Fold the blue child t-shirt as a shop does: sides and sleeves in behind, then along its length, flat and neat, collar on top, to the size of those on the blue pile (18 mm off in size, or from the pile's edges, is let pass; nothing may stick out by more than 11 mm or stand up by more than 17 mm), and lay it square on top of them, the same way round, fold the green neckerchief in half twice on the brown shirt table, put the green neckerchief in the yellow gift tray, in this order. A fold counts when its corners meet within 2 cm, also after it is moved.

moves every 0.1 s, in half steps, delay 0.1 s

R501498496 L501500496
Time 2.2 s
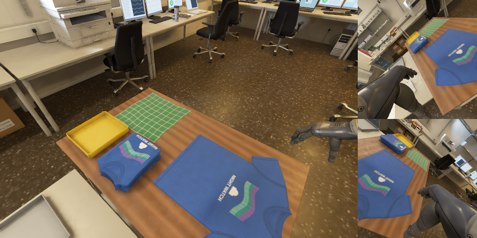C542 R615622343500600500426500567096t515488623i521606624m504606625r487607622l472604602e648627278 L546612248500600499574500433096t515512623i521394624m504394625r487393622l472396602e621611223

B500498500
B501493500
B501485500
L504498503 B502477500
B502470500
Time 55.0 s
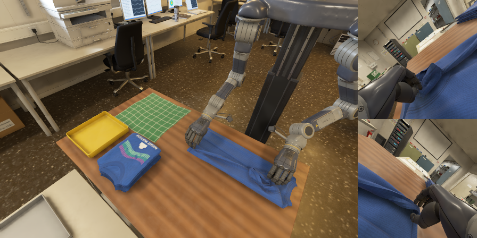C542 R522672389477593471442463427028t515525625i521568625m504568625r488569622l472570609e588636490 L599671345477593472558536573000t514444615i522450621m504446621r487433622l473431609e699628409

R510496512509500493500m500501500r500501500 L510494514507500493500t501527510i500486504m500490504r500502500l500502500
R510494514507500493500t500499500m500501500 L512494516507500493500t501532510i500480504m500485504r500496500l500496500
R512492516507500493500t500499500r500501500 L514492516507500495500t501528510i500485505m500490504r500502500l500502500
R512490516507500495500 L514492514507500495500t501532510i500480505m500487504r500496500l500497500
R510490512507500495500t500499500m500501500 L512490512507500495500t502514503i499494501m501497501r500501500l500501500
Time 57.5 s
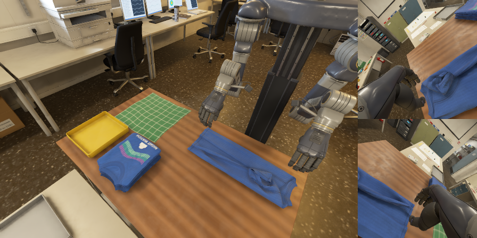C542 R538635392499600499438499422039t515520625i521574626m504574626r488574622l472576609e578638463 L607635342500600500562500578039t514480624i521426625m504426625r487425622l472424609e646636412

R504494501 L502494498500500500500
hold
hold
hold
R505500495t500499500i500501500m500501500r500501500l500501500 L500502500500504500500
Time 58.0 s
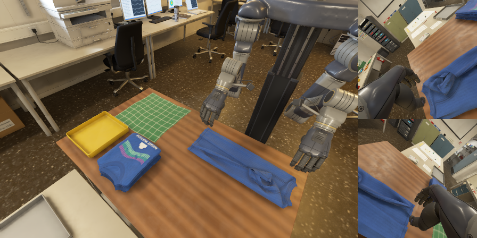C542 R539634392500600500438500421039t515520625i521574626m504574626r488574622l472576609e577638462 L607634341500600500562500578039t514480624i521426625m504426625r487425622l472424609e644636411

R510502489t500497500i500502500m500502500r500502500l500502500 L498504498500506500500t501499500m500501500r500501500l500501500
R517502480502498500500m500502500 L499508494500508502500i500501500
R527504470t500497500i500503500m500503500r500503500l500503500 L497510491497514504500t500498500i500503500m500503500r500503500l500503500
R535506461502496498500t500497500m500503500r500503500l500503500 L496514487495518503500t500493499m500502499
R539508456502496498500t500497500i500503500m500503500r500503500l500503500 L496518485497522504500t500497500i500503500m500503500r500504500l501503500
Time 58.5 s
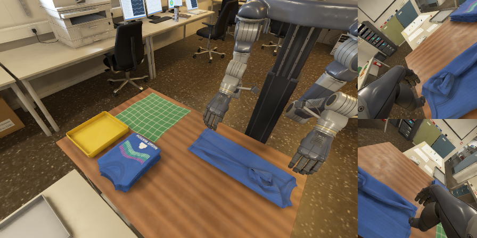C542 R544635386500600501439501420046t515516625i521577626m504577626r488578622l472580610e577637459 L606637339498600499570502571034t515477624i521428625m504428625r487428622l472426609e645636411

R544508450502496498500t500497500i500503500m500503500r500503500l500503500 L495520483497524504500t500494499i500503499
R549508445500494498500t500497500i500503500m500503500r500503500l500503500 L493522483495526503500t501486497i500508498m500505499r500504500l500504500
R550510443502494498500t500496500i500504500m500504500r500504500l500504500 L493526481495530505500t500500501i500501500m500501500l500503500
R552512441502494498500 L493528481497532506500t501492498i500505499m500503499r500504500l500504500
R554512442503494496500t500495500i500504500m500504500r500505500l501503500 L491528480497532506500t499504502i500499502m500502501l500503500
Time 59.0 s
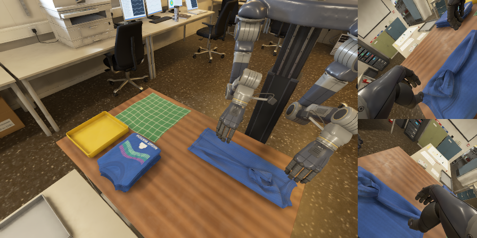C542 R558638370502600504444504418056t515512625i521582626m504582626r488583622l472585610e577635450 L604644333494600497586507550021t515469623i521434624m504432625r487433622l472431609e643636408

R553512444503494496500l500503500 L491528480497532506500t500500501i500502501m500504501r500504500l500504500
R549514447502494498500t500495500i500504500m500504500r500504500l501502500e514488466 L491530480497532506500i500502501m500504501l500503500
R548514453500494498500i500504500m500504500r500503500l500503499 L491530480497532506500t500494499i500504499m500502499r500504500l500504500
R545514461500494498500t500497500i500504500m500504500r500503500l500503499 L493530481497530508500t502481494i500510497m500505498
R540514466502496498500t500496500i500504500m500504500r500504500l500504499 L493528483497528506500t500499500i500501500m500501500r500503500l500503500e470486469
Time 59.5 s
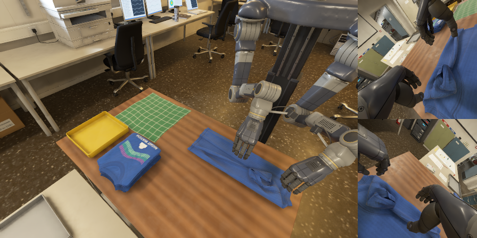C542 R571642356504600507448508415067t515506625i521588626m504588626r487588622l473589609e580631441 L601652327487599498597513522009t516462623i521439624m504437625r487439622l472436609e637634401

R535516471502496498500t500497500 L492528485499526506500t500495498i500504499m500503499
R534518475502496498500t500497500i500503500m500503500r500503500l500503499 L494528487499524506500t499507503i500498502m500501501r500502500l500502500
R534520475502494498500l500502499 L496526489499522504500t500499500i500501500m500501500
R534522477502494498500t500497500i500502500m500502500r500502500l500502499 L497524493500518502500t501489496i500506498m500503499
R534524479500496498500t500498500 L497522493499514504500t500501500i500501500m500501500
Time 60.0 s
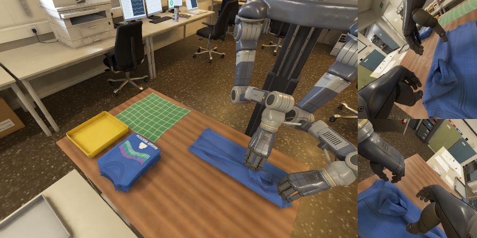C542 R581648349505599510453511413076t515502625i521592626m504592626r487592622l473592608e582629436 L599660323483599501599517500003t516459622i521443624m504440625r487441622l472439609e633631393

R531526481502496498500t500498500i500502500m500502500r500502500l499504499 L496522497499514504500t500496499i500503500m500502500r500501500l500501500
R527526482502496498500 L498524498499512504500t499508503i500499501m500501501
R523526485500496498500 L498524498500510502500t500500501i500501500m500501500
R517526493500498498500 L498522498500510502500t499505502i500499501
R513524496 L498520500500510502500t500497499i500502499m500501499
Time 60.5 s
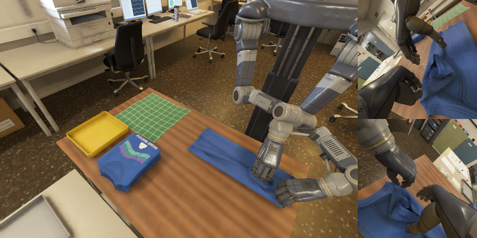C542 R588655344506599512456514411079t515500625i521594626m503594626r487594622l472595607e583628434 L598667322480598503597520489003t515461623i521443625m504442625r487442622l472440609e633630389

R506522499 L498518500500506502500t500503501i500499501m500500501
R504522501 L500518500m500500501
R502524502 L500516502500502500500i500498501
R502526502 L500512502
R502524502 L500510502
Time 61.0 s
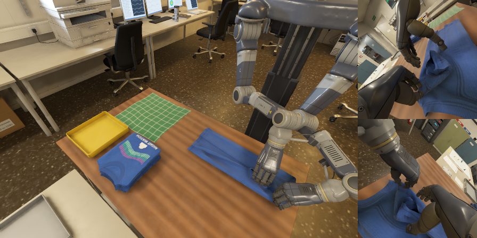C542 R589662343506599512455514412079t515500625i521594626m503594626r487594622l472596607e583628435 L598672322479598504597521486006t515463624i521442626m504442626r487442622l472440609e633630387

R502520502 L500510502
R502518502 L499510504
R500516502 L499508504
R500512502 L502506502
R500508502 L502506502
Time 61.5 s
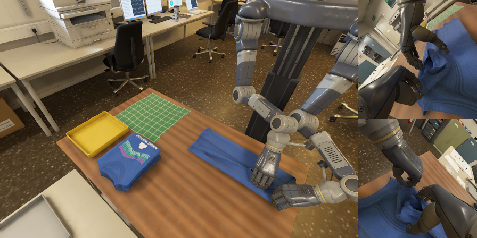C542 R590667343506599512456514411079t515500625i521594626m503594626r487594622l472596607e583629436 L598674322479598504597521486005t515463624i521442626m504442626r487442622l472440609e634630388

hold
hold
Lt500503501
hold
hold
Li500501499
Lt500504501
R498498502
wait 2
L499506504t500504501
Li500500501
R501500504 L499506504500500500500t500505501
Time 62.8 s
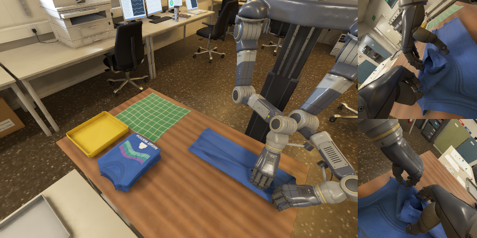C542 R589668343506599512455514412079t515500625i521594626m503594626r487594622l472596607e583629436 L598674322479598503597521486005t515463624i521443625m504442625r487442622l472440609e634630388

hold
R505500507500498500500
R508500511 Li500499500
R510502516500498500500
R511502518 Lt499504501
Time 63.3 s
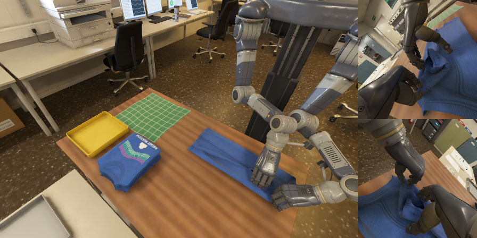C542 R591668345506599512457514411079t515500625i521594626m503594626r487594622l472596607e583630438 L598674322479598503597521486006t515464624i521443626m504442625r487442622l472440609e634630388

R513504518500498500500
R513504518
R513502520500498500500
R513502520500496500500
R513502520
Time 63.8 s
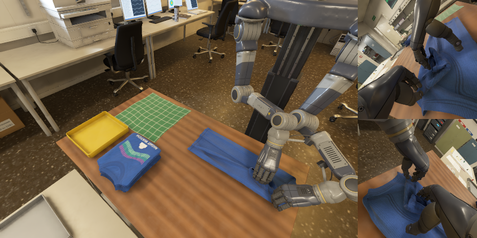C542 R595669350505599512458513410080t515500625i521594626m503594626r487594622l472596607e583632442 L598674322479598503597521486006t515464624i521443626m504442626r487442622l472440609e634630388

R513502520500496500500
R511502520500496500500 Lt500505502
R511500520500496500500
R511500522500494500500
R511502522500494500500
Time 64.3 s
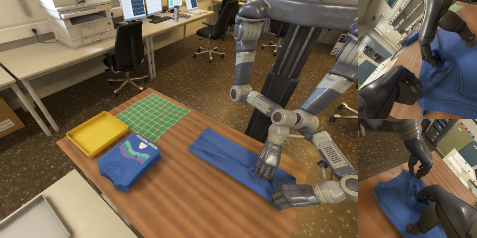C542 R598669356505599512462513408080t515500625i521595626m503594626r487594622l472596607e583634447 L598674322479598503597521486006t515463625i521443626m504442626r487442622l472440609e634630388

R511502522502494500500 Lt500505501
R510500524502494500500
R510500524500494498500
R508502524500494498500
R509500522500494500500
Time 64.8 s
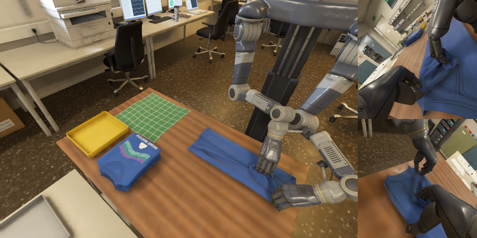C542 R600670362505599513467514406080t515500625i521595626m503594626r487594622l472596607e583635452 L598674322479598503597521486006t515464625i521443626m504442626r487442622l472440609e634630388

R511500522500494500500
R510500524500494500500
R510500526500494500500
R510500526500494500500 Li500499500
R510500528500494500500
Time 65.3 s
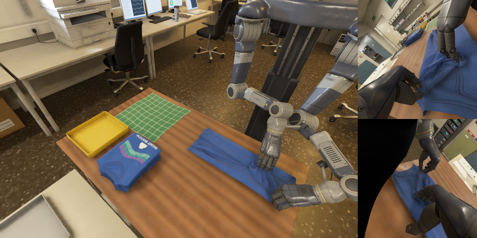C542 R603670368504599513473514405080t515500625i521595626m503594626r487594622l472596607e582637458 L598674322479598503597521486006t515464625i521443625m504442626r487442622l472440609e634630388

R508500526500494500500 Lt500505500i499499499
R508502524500494500500
R507500521500496500500
R507500519500496500500 Lt500503500i500498500r500503500l500503500
R506500515 Lt501494499i501502500m500503499r500505500l500505500
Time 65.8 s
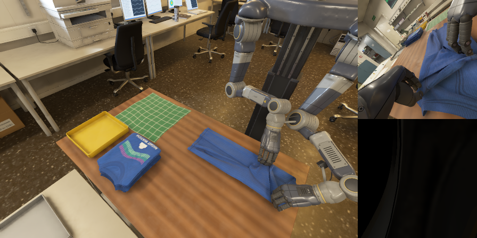C542 R605670374503599513477513403080t515500625i521595626m503594626r487594622l472596607e581638463 L598674322479598503597521486007t515464623i520442624m504442626r487443622l472441609e634630388

R504500511502498500500 Lt502485495i500506498m500505498
R501500506 Lt503477491i500511496m500507497
hold
Lt501491496i500506498m500502499
R502498502 Lt501495498i499505498
Lt501499500i499504499m500501500r500501500l501501500
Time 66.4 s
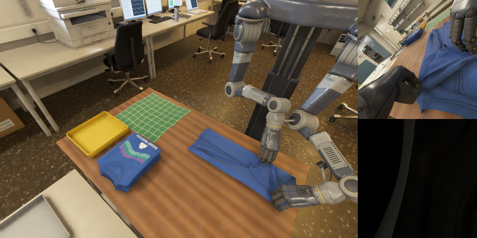C542 R605670375503599514478514403080t515500625i521595626m503594626r487594622l472596607e581638464 L598675322479598504597521486000t515452620i521444624m504447624r487447622l472445609e634630388

Lt501501501i500503499m501500500
R500498502 Lt501504502i500501500m500499501
R497496506 Lt501505502
R497492508i500501500r500499500l500499500 Lt500505502i500500501
R494488511t500504500i500499500r500495500l500496502 Lt500506502m500499500r500499500l500499500
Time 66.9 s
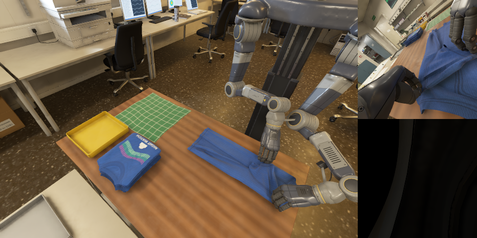C542 R605669376503599514478514403080t515500625i521595626m503594626r487594622l472595607e581638464 L598675322479598504597521486000t515455622i521444625m504446625r487448622l473446609e634630388

R492484513t500501500m501499500r500500499l501500500 Lt500508502i500498500m500496500r500495500l499495500
R490480515t500505500i500497500r500497500l500497501 L502500502t500510502i500497500m500495500r500493500l500494500
R485480516t500499500m500498500r500501500l500501500 Lt500511503i500495501m500494501r500492500l500493500
R479476517498498500500t500504500m500499500r500497500l500498501 L502500502t500512503i500495501l500495500
R473472516498496500500t500500499i500498500m500497500r500500499l501500500 L502500502498500498500t500515503i500493501m500496501r500495500l500494500
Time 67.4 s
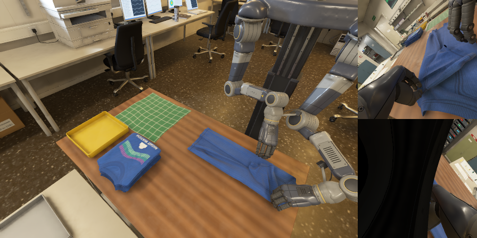C542 R601664380503599513479513403075t515503625i521592626m504593626r487591622l472593608e580638467 L598674322479598503597521486006t515461623i521440625m504439625r487439622l473438609e634630388

R463468514498494500500t500506500i500498500m500499499r500500499l500499500 L500500502499500496500t500515502i500494500m500497500
R455464515498490502500t500501500i500498500m500497500r500499500l500499501 L502500502t500515502i500496500m500497500r500497500l500497500
R449462516496488501500t500506500i500498500 L502498500501500496500t500515501m500497500r500497500l500497500
R445464518496488501500t501512500i500494500m500496500r500497501l500499500 L502498500501500496500t500514501i500499500m500497500r500497500l500497500
R444470520496486501500t500501500i499500500m500499500 L502494502499500496500
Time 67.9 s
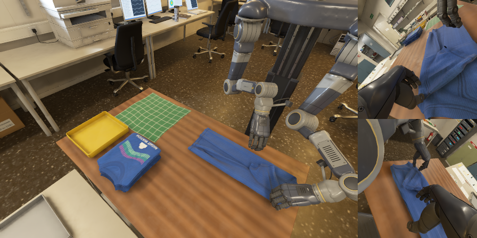C542 R589655384501599510488510401063t515511624i521588626m504589625r487589622l473590609e579638471 L598673322482598503597518485026t515475624i521435625m504435626r487434622l472432609e633630388

R445474518496486501500t500507500i500496500m500496500r500497500l500498501 L502490502t500509500i500498500m500498500r500498500l500498500
R447478518496486499500t499495500i500498500 L502486500500500498500t500505500i500499500
R447482518496486499500t500498500m500496500r500497500l500497500 L502482500500500498500t500497500i500499500
R444486520496486501500i500498500 L502478500t500492499i500502499m500502499r500506500l500506500
R444486520496484501500t500501500i500497500m500497500r500497500 L500476502498500498500t501486498i500505499m500504499r500507500l500507500
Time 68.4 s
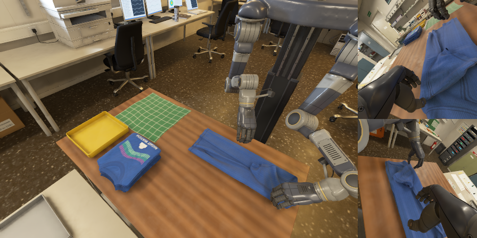C542 R575649387500600507500507400059t515511625i521585626m504585625r487585622l473586610e580638474 L598670322485599503598516485033t515481625i521433625m504433626r487432622l472431609e633630388

R444486520496482499500t500506500m500499500l500499500 L500476502t500495500i500498500m500498500r500498500l500497500
R442486519496482499500t500502500i500498500m500497500r500497500l500497500 L500478502500500498500t500500501i500496501r500493500
R442488519496482501500t500506500i500497500 L500476502501500496500t499503501e488494496
R442488519496480501500t501513498i500492499m500495499r500497500l500497500 L501476504t500502500i500497500m500498500l500497500e488494500
R442490519498480500500t500501500i500499500m500499500 L500472510499498496500t500501500
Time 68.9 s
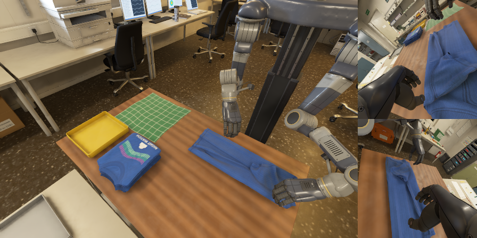C542 R557646392499600502519502402046t515519624i521579625m504580625r488581622l473583609e580638470 L598663322487599502598513485029t515475625i521431626m504431625r487430622l472429609e631629387

R445490518498482500500t500507499i500495500m500496500r500497500l500498500 L500470514499498494500t500502500m500498500r500499500l500498500
R449492518498482500500t499494500i500501500m500499500 L497470516499498494500t500501500
R451494518498480500500t500497500m499500500r500498500l500498500 L497468518499496496500t500501500i500499500r500499500
R454496519498482500500i500501500m500499500 L499468520499496494500t500501500
R459498518498484500500m500501500r500498500l500498500 L499468522501496494500i500499500m500499500r500499500l500499500
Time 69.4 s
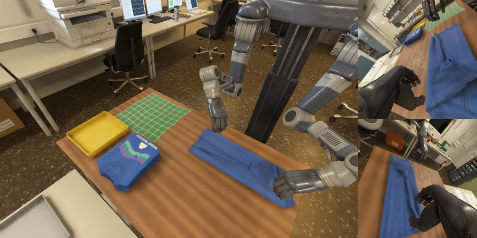C542 R544644396500600500535500406045t515518624i521578625m504578625r488578622l473580609e577637462 L598656325492600501599508488032t515476624i521430625m504429625r487429622l472427609e630629389

R461500518500482500500t500505500i500497500m500499500 L499468522501496494500t500501500
R461500518500482500500t500501500i500498500m500498500r500498500l500498500 L499470520499496494500t500501500i500499500r500499500
R463500518500482500500t500506500i500497500 L499472518499496494500t500501500
R463502518502482502500t500499500i500499500m500497500r500498500 L499474518501496496500
R467504517502482502500t500503500i500498500m500499500r500499500l500499500e459494502 L499478516501498496500
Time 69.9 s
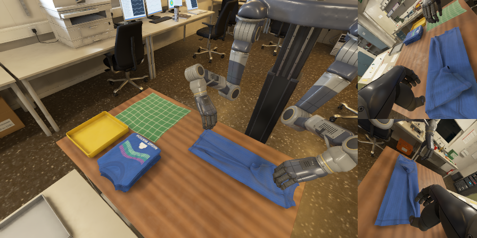C542 R532644401500600499551500414039t515521624i521574625m504576625r488576622l473578609e569635454 L597647331498600500600502492034t515478624i521428625m504428625r487428622l472426609e630629392

R472504514500484500500t500498500i501500500m500499500e452496521 L500482514499498496500t500501500m500499500r500499500l500499500
R480502513500490500500i500501500e462496522 L500486510
R489500508500492500500i500501500e475496514 L501492508
R495500503 L501496504
hold
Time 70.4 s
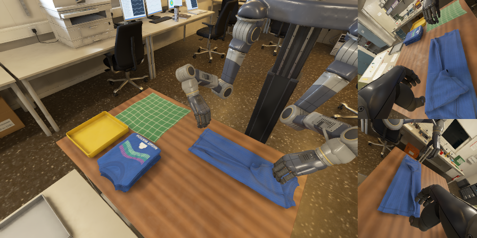C542 R527645403500600500560500420040t515520624i521575625m504575625r488575622l473577609e560634458 L597644333500600500600500493036t515478624i521428625m504428625r487427622l472425609e629629393

hold
hold
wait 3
R504500501
hold
hold
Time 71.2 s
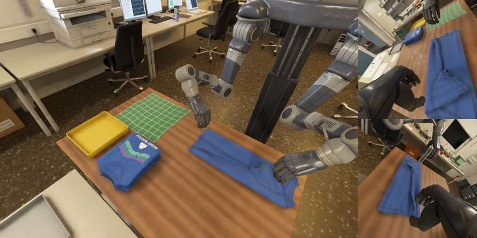C542 R527645403500600500560500420040t515520624i521575625m504575625r488575622l473577609e561634458 L597644333500600500600500493036t515479624i521428625m504428625r487427622l472425609e629629393

R502498502
hold
R502500500500502500500t500499500 L497500504m500501500r500501500
R500500498500504500500 L491500507
R499502496502508502500t500498500i500502500m500502500r500502500l500502500 L480502513t500497500i500501500r500502500l500502500
R497504493502514502500 L467502519502500502500t501489498i500505499m500502499
R498506489502518500500t500496500i500504500m500504500r500504500l500504500 L456504523502502502500t500498500i500501500m500501500r500504500l500504500e491498519
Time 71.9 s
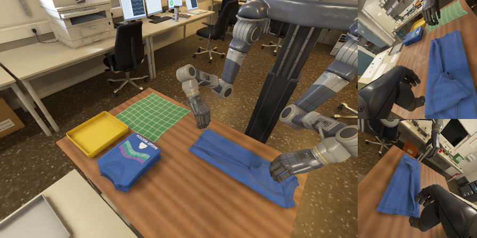C542 R526646402499600501554501416043t515518624i521576625m504576625r488577622l473578609e561635458 L592645335499600500600501493031t515475624i521430625m504429625r487429622l472427609e629630395

R496506487502522500500 L447506528500502502500t501488497i500506499m500504499e491498521
R496508485502524502500t500495500i500504500m500504500r500504500l500504500 L440506533499502504500t500501501i500501501m500503501r500504500l501503500e495500521
R497510483504526503500m500503500l500503500 L438508535499504504500t500500501i500503501m500504501r500503500l501504500e495500521
R497510483504526503500t500495500i500504500m500504500r500504500l500504500 L436508536499504504500t499501501i500503500m500504500r500504500l500505500
R496510485504526503500t500497500m500503500l500503500 L436508536t500497499i500503499m500502499l500504500
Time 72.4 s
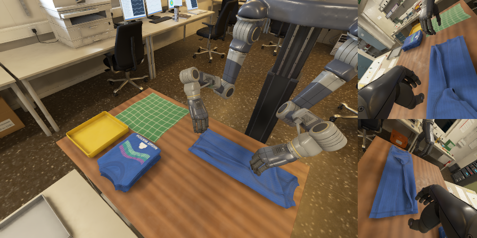C542 R525648398499600504534504406054t515512624i521581625m504581625r488582622l472584609e564635459 L576647344497600500599503490022t515471624i521434626m504434626r487434622l473433609e627629401

R498510486504526503500t500496500i500504500m500504500r500504500l500504500 L439510537499502504500t501486496i500507498m500504498r500504500l500503500
R500510488502524500500 L446510534501502504500t500499500i500500501m500501500l500502500
R504512490502522500500t500497500i500503500m500503500r500503500 L452510533501502504500t501493498i500504499m500503499l500502500
R503512492504520503500r500502500l500501500 L455512531t499505502i500500501m500501501
R503512494504520503500t500497500i500503500m500503500r500503500 L456518534500502502500t500500501i500502499m501500500r500501500l500502500
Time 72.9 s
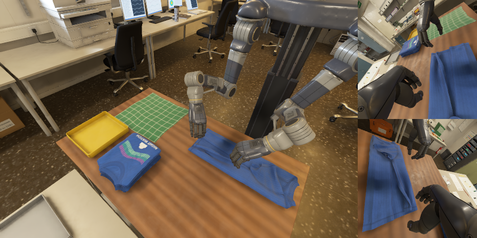C542 R524652395499600508512508401063t515508624i521586625m504586625r487586622l472589609e568636461 L560650353495600501599505489010t516463622i521439624m504438624r487438622l472437609e627629405

R505514495504520501500l500502500 L456520534500502502500t501490497i499507498m500503499l500501500
R505516495504520501500t500497500i500503500m500503500r500503500l500502499 L456522534499502504500t500502500i500499500m500499500r500502500l500501500e494498515
R503516492502520500500 L456524536499502504500t500493498i500503500m500502500
R505518493502520500500t500498500i500502500m500502500r500502500l500503499 L458526534500502502500t499506503i501498502m500501501l500501500
R505518495504520499500 L461526530500502502500t500498500i500501500m500501500
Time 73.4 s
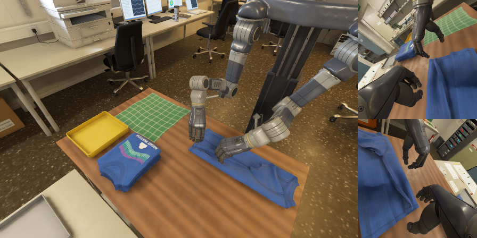C542 R525657393501599511493511401070t515504624i521590625m504590625r487590622l473589609e571637463 L547657361493600501599507487005t516460622i521442625m504439625r487440622l472438609e626629408

R505518495504518499500t500498500i500502500m500502500r500502500l500505498 L465526529t501489496i500506498m500504499
R505518497502516500500 L470526526502502502500t500499500i500501500m500500501
R505518497502514500500t500498500i500502500m500502500r500502500l500502499 L475526520t500495499i500503500m500502500
R505516497502512500500 L482524513500500502500t499509503i500497501m500500501
R504516499500510500500t500498500i500502500m500502500r500502500l499504498 L491522509m500501500
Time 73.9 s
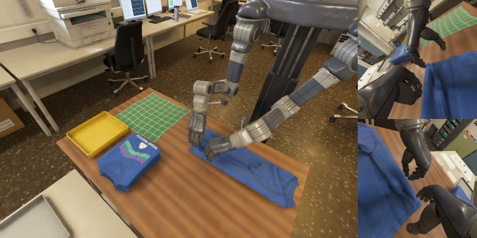C542 R526662392503599514478514403075t515502624i521592625m504592625r487592622l473591609e573638464 L539664367492600502599508485000t515458622i521444625m504441625r487440622l472439609e625628410

R504516499500508502500 L495520505
R506518501500506502500t500498500m500502500r500502500l499505498 L497520504
R506518501500504500500 L498520502
R504516501500504500500i500501500 L500518502
R504512501 L500514502
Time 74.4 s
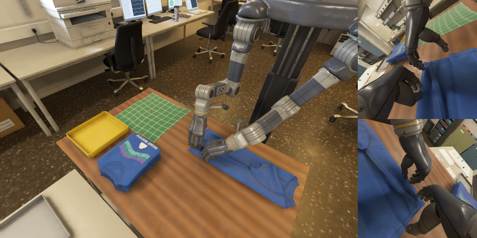C542 R527667392504599513473514405079t515500624i521594626m504594625r487595622l473593608e575638467 L537670368492600502599508486008t515465624i521441625m504441625r487440622l472439609e625629409

R504510503500502500500 L502514502
R504510503 L502514500
R504510503 L502512500
R502508500 L502510500
R502506500 L502508502
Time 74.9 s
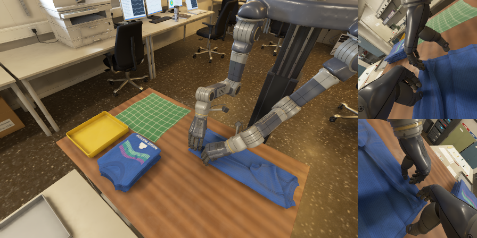C542 R527670392504599513472514405079t515500624i521594626m504594625r487595622l473593608e576638468 L537674368492600502599509485008t515465624i521441625m504441625r487440622l472439609e626629409

L502506500
R502502500
hold
hold
hold
R504498503
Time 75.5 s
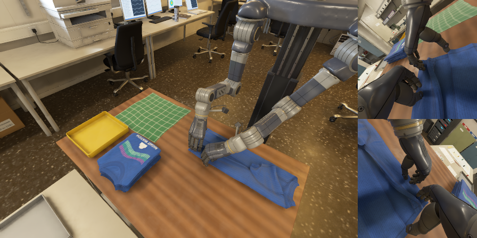C542 R527670392504599513472514405079t515500624i521594626m504594625r487595622l473593608e576638468 L537674368491600502599509486008t515465624i521441625m504441625r487440622l472439609e626629409

R505498507
R508498511 Lt501500501i500501501
R512500514
R514500516
R516500517 L502506502
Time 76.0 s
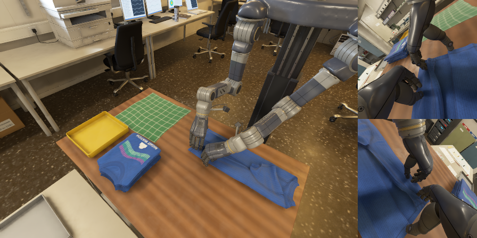C542 R529670395504599513472514405079t515500624i521594626m504594625r487595622l473593608e578638471 L537674368491600501599509486008t515465625i521442626m504441625r487440622l472439609e626629409

R515500519
R515500521 Lt500500499
R515500521 Li499500499
R515498519
R515500519 Li500499499
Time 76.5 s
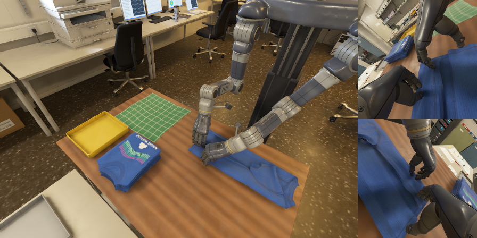C542 R533670400504599513472514405079t515500624i521594626m504594625r487595622l473593608e583638476 L537674368491600501599509486008t515465624i520442625m504441625r487440622l472439609e626629409

R515500519 Lt501500500
R517500519
R517498521 Li500499500r500503500l500503500
R517500521 Lt501495499i500502500m500501500r500506500l500505500
R517500521 Lt501490497i500504499m500503499
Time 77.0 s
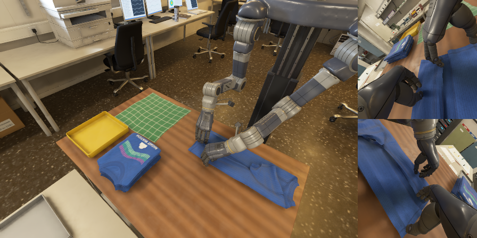C542 R537671405504599513472514405079t515500624i521594626m504594625r487595622l473593608e587637481 L537674368492600501599509486008t515464624i521442625m504441625r487443622l472441609e626629409

R517500521 Lt501487496i500506498
R517500521 Lt501491497m500503499l500502500
R517498521 Lt500497499i500502499
R515498519 Lt500499500i500501500m500501500
R512500516 Lt500501501i500500501r500501500
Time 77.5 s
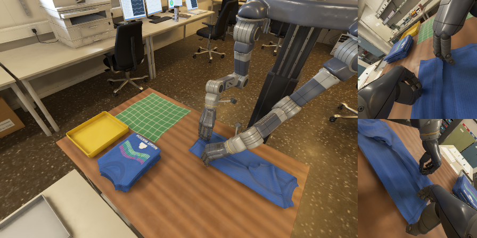C542 R541670411504599513472514405079t515500624i521594626m504594625r487595622l473593608e592636486 L537674368491600502599509486000t515457622i521445624m504444625r487446622l472445609e626629409

R510500512 Lt500502501i500499501
R509500509 Lt500503501l501501500
L504502501r500501500
R504500503 Lt500503501
Lt500503501l500501500
